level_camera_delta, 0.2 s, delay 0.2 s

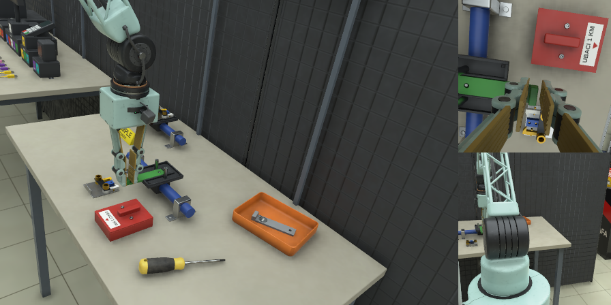R -187 561 845, 0 100 0, -76 0 -65, 19. Base. Camera 651, 7 47 88, 99 -16 0

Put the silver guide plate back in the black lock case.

R477478506 B500500500
